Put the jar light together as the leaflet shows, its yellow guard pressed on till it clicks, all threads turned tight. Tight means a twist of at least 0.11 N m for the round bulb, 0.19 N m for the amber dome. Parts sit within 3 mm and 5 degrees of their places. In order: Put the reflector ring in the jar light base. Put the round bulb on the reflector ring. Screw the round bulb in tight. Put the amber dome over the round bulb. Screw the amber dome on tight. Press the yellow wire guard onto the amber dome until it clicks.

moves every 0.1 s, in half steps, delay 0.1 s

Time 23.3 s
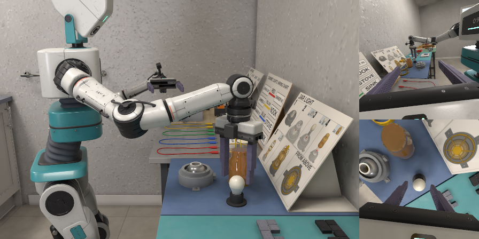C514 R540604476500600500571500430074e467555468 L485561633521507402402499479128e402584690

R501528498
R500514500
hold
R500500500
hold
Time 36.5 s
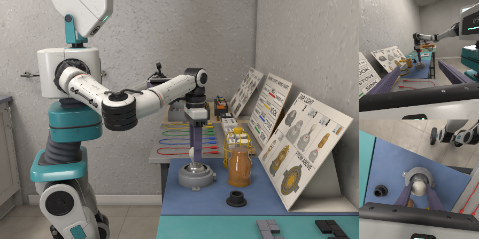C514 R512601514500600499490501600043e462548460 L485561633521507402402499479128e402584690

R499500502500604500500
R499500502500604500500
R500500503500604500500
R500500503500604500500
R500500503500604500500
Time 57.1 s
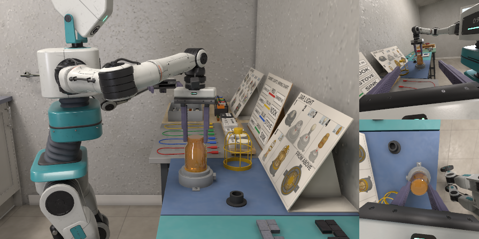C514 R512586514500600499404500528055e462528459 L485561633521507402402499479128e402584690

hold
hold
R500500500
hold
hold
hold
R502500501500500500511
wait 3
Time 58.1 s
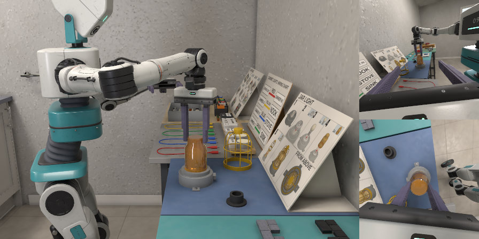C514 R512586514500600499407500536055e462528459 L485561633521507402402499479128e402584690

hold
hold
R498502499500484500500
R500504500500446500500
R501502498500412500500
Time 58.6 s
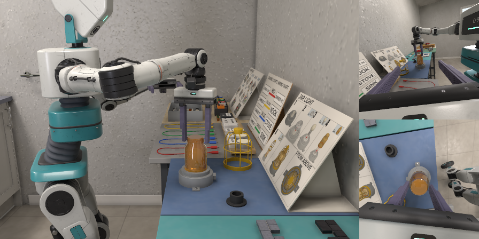C514 R512586514500600499403500526066e462528459 L485561633521507402402499479128e402584690

R501502498500400500500
R500500500500400500500
R500500500500398500500
R500500500500398500500e497496498
R502500501500400500500
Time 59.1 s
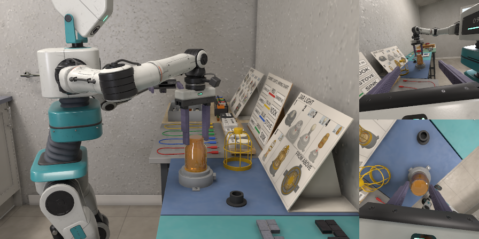C514 R512587514500600499423500437066e462529459 L485561633521507402402499479128e402584690

R502500501500398500500
R500500500500398500500
R500500500500400500500
R500500500500400500500
R500500500503398500500
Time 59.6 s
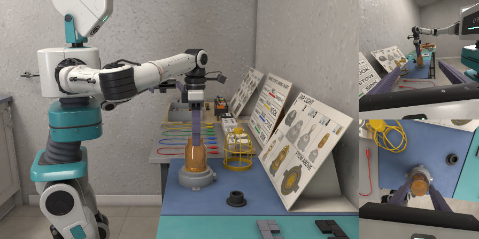C514 R512586514500600500508500400066e462529459 L485561633521507402402499479128e401584690

R500500500502398501500e495496496
R500500500500398500500
R502500501500398500500
R500502500500400500500
R500500500500400500500
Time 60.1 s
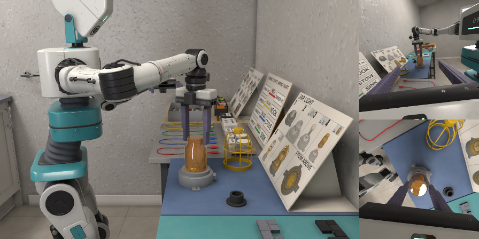C514 R512587514500600500587500451066e462529459 L485561633521507402402499479128e401584690

R500500500500398500500
R500500500500398500500e497496498
R500500500500400500500
R500500500500400500500
R500500500500398500500
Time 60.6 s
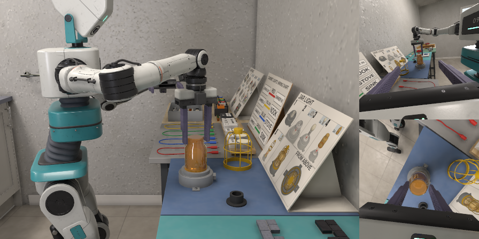C514 R512587514500600500590500543066e462529459 L485561633521507402402499479128e402584690

R500500500500398500500
R500500500500414500500
R500500500500454500500
hold
hold
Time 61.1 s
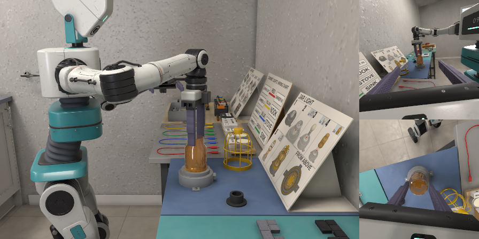C514 R512587514500600500542500591066e463530459 L485561633521507402402499479128e401584690

R500500500500500500486
hold
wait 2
R500500503500504500500
R500500503500536500500
R500500503500576500497e497496498
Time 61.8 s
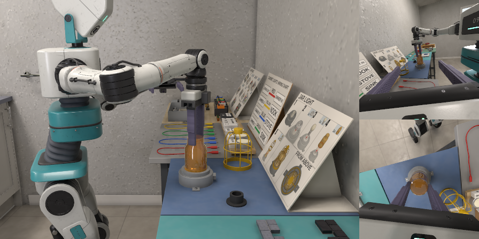C514 R512587514499600500543501591055e463530459 L485561633521507402402499479128e402584690

R500500503500596500500
R502500504500602500500
R502500504500604500500
R502500504500604500500
R502500504500602500500e498496499
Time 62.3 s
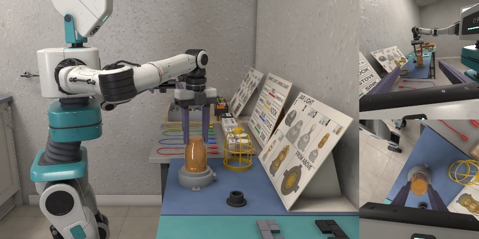C514 R512587514499600500596501528055e462530459 L485561633521507402402499479128e402584690

R504500505500602500500
R504500505500604500500
R505500504500604500500
R506500505501602498500
R506500505501602498500e500492503
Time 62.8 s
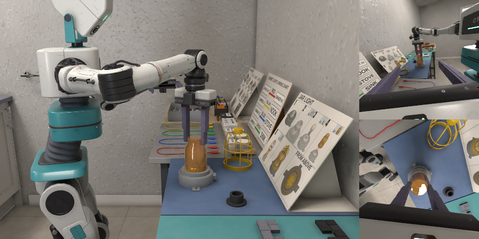C514 R511587514500600500577500436055e462530459 L485561633521507402402499479128e401584690

R508500503501604498500
R508500503501604498500
R508500503498604499500
R509498502498602499500
R507498500500602497500
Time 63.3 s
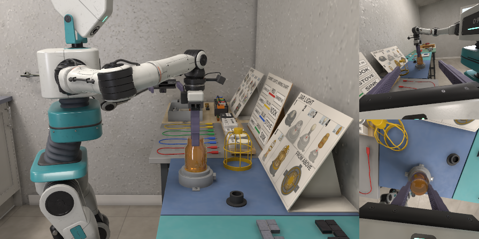C514 R511587514500600500491500400055e462529459 L485561633521507402402499479128e402584690

R507498500500604497500
R507498500500604497500e498494499
R507498500498604499500
R507498498498604499500
R506498499498604499500
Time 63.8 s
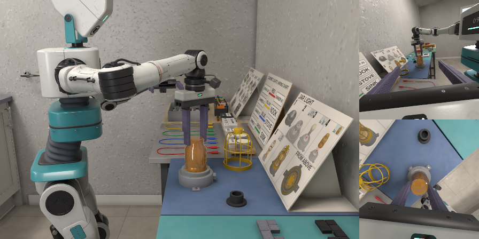C514 R512587514499600500413500451055e462529459 L485561633521507402402499479128e401584690

R506498499498604499500
R504498498498600499500
R504498498498568499500
R504498498498528499500
hold
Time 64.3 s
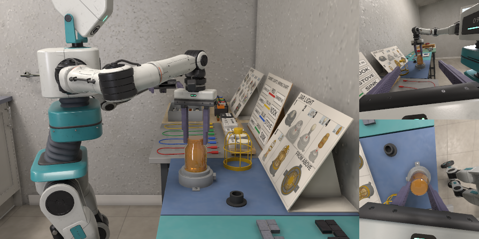C514 R512587514500600500406500534055e462529459 L485561633521507402402499479128e401584690

hold
R504498498498500499511
hold
hold
hold
hold
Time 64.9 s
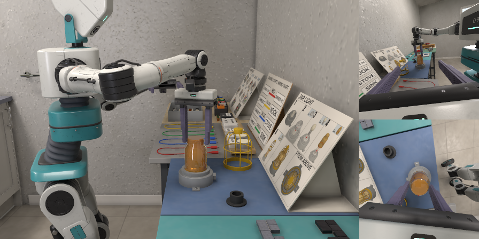C514 R512587514500600500407500537066e462529459 L485561633521507402402499479128e401584690

hold
R500500500500484500500e498494499
R500500500500444500500
R498500499500412500500
R498500499500400500500
R500500500500400500500
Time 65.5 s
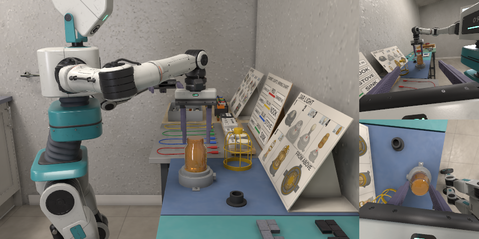C514 R512587514500600500400500500066e462529459 L485561633521507402402499479128e401583690

R500500500500400500500
R500500500500398500500e499494502
R500500500500398500500
R502498501500398500500
R500500500501398498500
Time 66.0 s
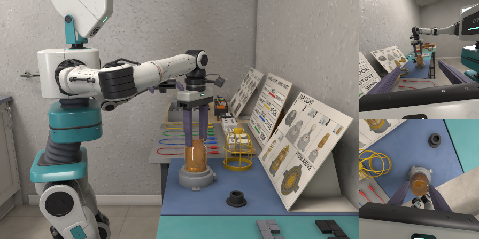C514 R512587514500600500444500417066e462529459 L485562633521507402402498479128e402585690

R500502500501400498500
R500500500500400500500
R500500500500398500500
R500500500500398500500e498494499
R500500500500400500500
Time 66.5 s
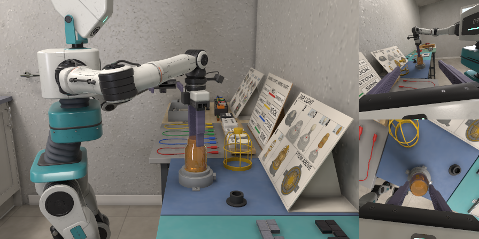C514 R512587514500600501537500407066e462530459 L485561633521507402402499479128e402584690

R500500500501400498500
R500502500500398500500
R500500500500398500500
R500500500500398500500
R500500500500398500500
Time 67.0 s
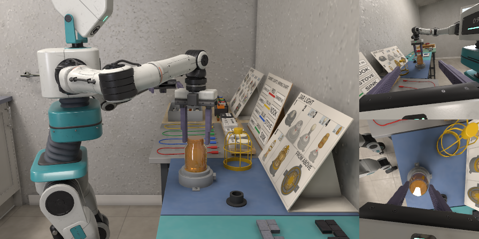C514 R512587514500600501597500477066e462530459 L485561633521507402402499479128e402584690

R500500500500400500500e498498499
R500500500500400500500
R500498500500398500500
R500500500500398500500
R500500500500414500500
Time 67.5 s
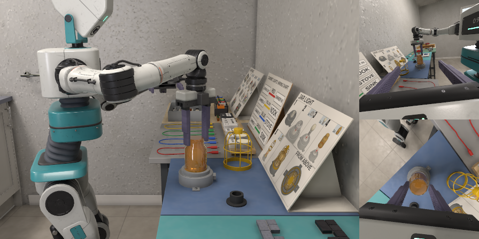C514 R512587514500600500574500568066e462530459 L485561633521507402402499479128e402584690

R500500500500454500500
hold
hold
R500500500500500500486
hold
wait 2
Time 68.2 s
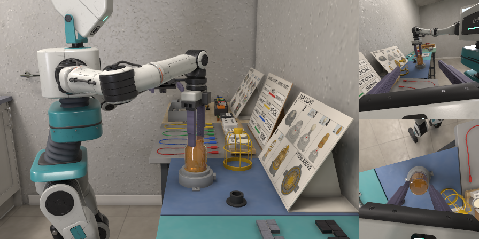C514 R512587514500600500541500591066e462530459 L485561633521507402402499479128e402584690

hold
hold
R500500503500504500500
R500500503500536500500e497494498
R500500503500574500500
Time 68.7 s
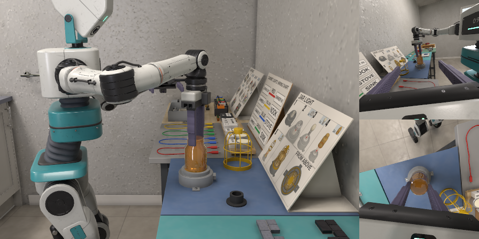C514 R512587514499600500543501591054e463530459 L485561633521507402402499479128e402584690

R500500503500594500500
R500500503500600500500
R502500504500602500500
R502500504500602500500
R504500505500600500500e498496499
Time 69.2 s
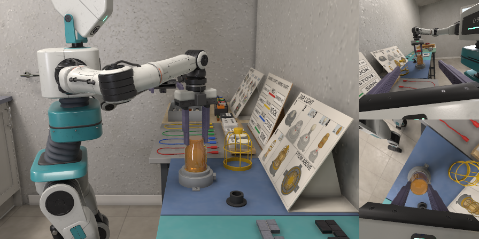C514 R512587514500600500596500529054e462530459 L485561633521507402402499479128e402584690

R504500505500600500500
R504500505500602500500
R505500504500602500500
R506500505500600500500
R506500505501600498500e500496500
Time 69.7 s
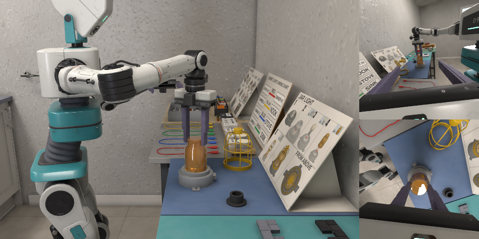C514 R511587514500600500579500439054e462530459 L485561633521507402402499479128e401584690

R508500503501602498500e498494499
R508500503501602498500e500498500
R508500503500600497500e500500500
R509500502500600497500e500498500
R509500502498602499500e502498501
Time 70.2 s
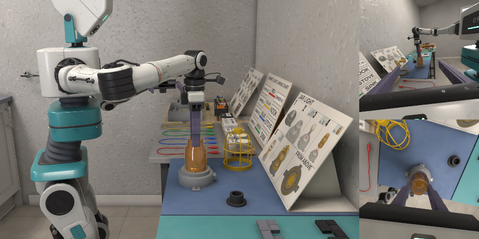C514 R511588514500600500497500400054e462529459 L485561633521507402402499479128e401584690

R507500500498602499500e502498501
R508500499498602499500
R508500499498602499500
R507500498498600499500
R507500498498600499500
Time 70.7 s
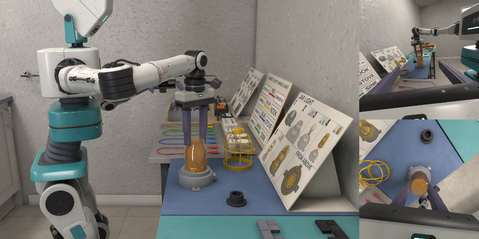C514 R512588514500600500417500445054e462529459 L485561633521507402402499479128e401584690

R507500498498592499500
R505498496498582499500
R504498498497570500500e502494501
R504498498497558500500
R504498498500538500500
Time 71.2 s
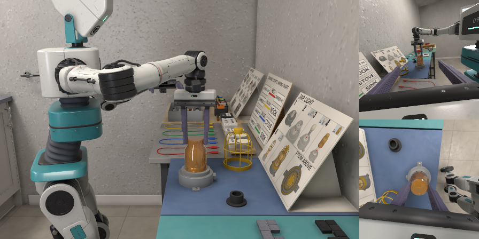C514 R512588514500600500402500520056e462529459 L485561633521507402402499479128e401584690

R503500500500518500500
hold
R504500501
R504500501500506500513
hold
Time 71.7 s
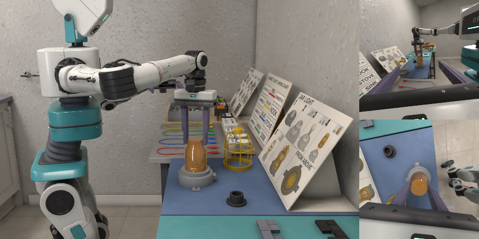C514 R512588514500600499406500535055e462529459 L485561633521507402402499479128e401584690

hold
hold
R503500500
hold
R498500499500498500500
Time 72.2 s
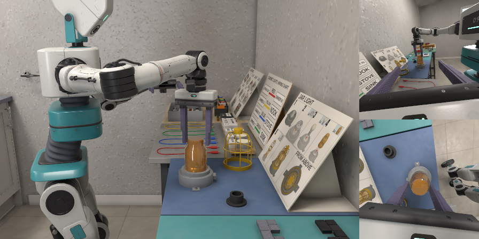C514 R512588514500600499407500536068e462529459 L485561633521507402402499479128e401584690

R500500500500464500500
R500500500500420500500
R500500500500398500500
R500500500500394500500
R500500500500392500500e497496498
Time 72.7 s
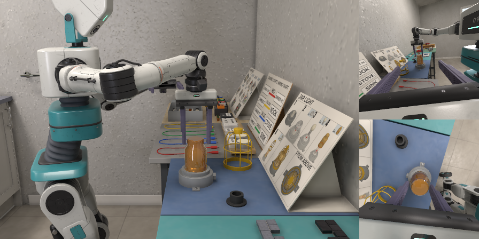C514 R512588514500600500401500487068e462529459 L485561633521507402402499479128e401583690

R500500500500392500500
R500500500501394498500
R500500500500394500500
R500500500500392500500
R500500500500392500500
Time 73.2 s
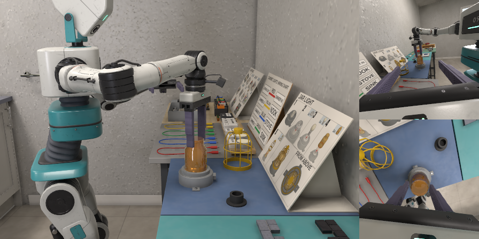C514 R512588514500600500459500409068e462529459 L485561633521507402402499479128e401583690

R500500500500392500500e497494500
R500498500500396500500
R500482500501430498500
R500466500502472497500
R510464507507494490500
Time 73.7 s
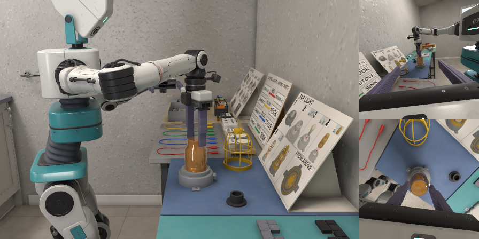C514 R512586514501600500548500412068e462529459 L485561633521507402402498479128e402584690

R521472518513500479500
R544480535516502475500
R565484553519502471500
R580490564519500471500
R583494569519500471500
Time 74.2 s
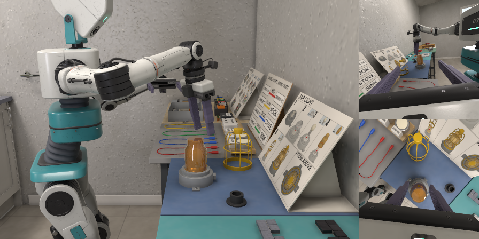C514 R522579522519597512550501413068e461528458 L485561633521507402402499479128e402584690

R583496569518500469500
R585498567518500469500e520504517
R583502566520500470500
R578504562520500470500
R560508549517502473500
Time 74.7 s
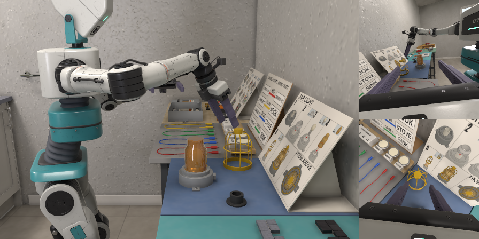C514 R545578540545585528550502414068e467530464 L485561633521507402402499479128e402584690

R541508532515502476500
R521508515509500484500
R506504505
hold
hold
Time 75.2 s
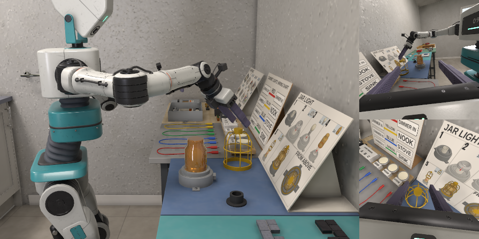C514 R555580548558573536550502414068e469534465 L485561633521507402402499479128e402584690

R498514499
R498528499498498499500
R497532498
R498526499498498499500
R497514500
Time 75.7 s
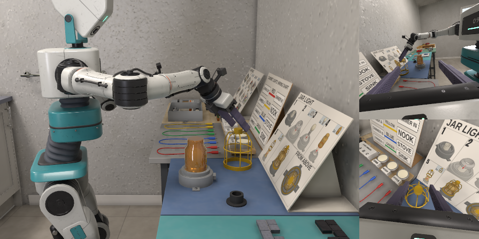C514 R554584548559573536551501414068e468535465 L485561633521507402402499479128e402584690

hold
R500500500
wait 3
R500500500500500500460
R500500500500500500460
R500500500500500500460
hold
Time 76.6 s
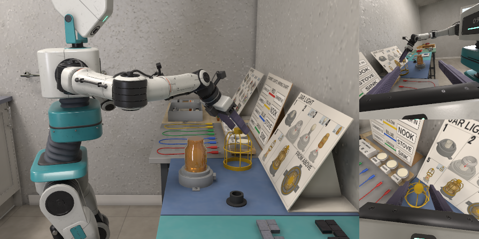C514 R554586548559573536552500414067e468536464 L485561633521507402402499479128e402584690

R500500500500500500462
hold
hold
hold
R500488500
R500468500
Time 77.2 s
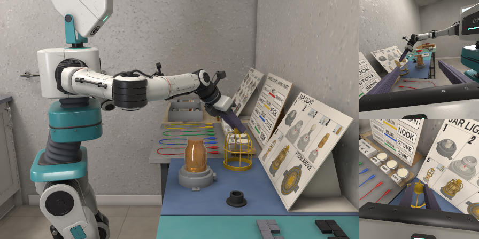C514 R554586548558573535552500414030e468536464 L485561633521507402402499479128e402584690

R497446498
R490432493
R482424487500502500500
R477422481e483474485
R469426475e479474482
